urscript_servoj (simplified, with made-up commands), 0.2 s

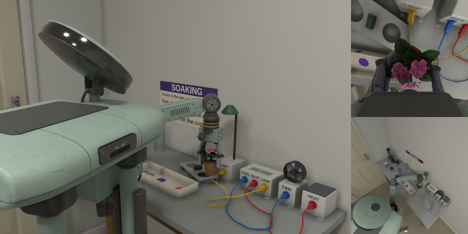R joints -37 108 74 97 71 102 125, 700 -128 121, 3 0 -100, -17 -98 0, 62. Torso joints 611. Base. Camera -497 -547 603, 88 42 -23, 44 -90 0
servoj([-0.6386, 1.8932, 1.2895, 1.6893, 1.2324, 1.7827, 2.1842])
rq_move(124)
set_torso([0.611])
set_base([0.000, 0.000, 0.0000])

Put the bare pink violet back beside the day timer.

servoj([-0.5453, 1.9011, 1.3082, 1.6522, 1.2478, 1.7695, 2.1823])
rq_move(134)
set_base([0.000, 0.000, -0.0001])
